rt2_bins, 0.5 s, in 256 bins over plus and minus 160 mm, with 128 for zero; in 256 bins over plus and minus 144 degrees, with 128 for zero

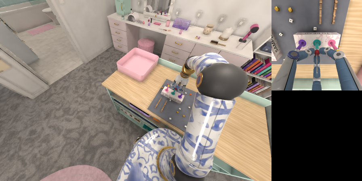R 525 150 129, 1 -1 -100, 52 86 0, 14, tips 0 -15 146, 14 8 147, -12 7 147. Base. Camera -1 190 715, 47 31 -83, 55 -83 0

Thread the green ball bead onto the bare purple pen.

0 128 128 128 128 128 128 204 128 122 128 132 130 128 124 130 128 128 128 128
